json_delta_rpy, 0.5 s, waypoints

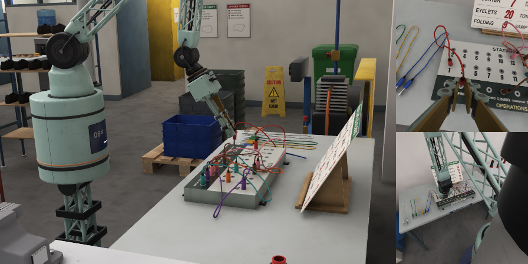R 651 138 132, 51 0 -86, 0 -100 -1, 14. Base. Camera 1190 -1621 633, -35 90 -26, 94 35 -4

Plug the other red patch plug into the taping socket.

{"arm": {"position": {"x": 0.5, "y": 1.0, "z": -6.8}, "rotation": {"roll": 0.0, "pitch": 0.1, "yaw": 0.1}, "grip": 0.00}, "base": {"forward": 0.1, "left": -0.5, "turn_left": 0.0}}
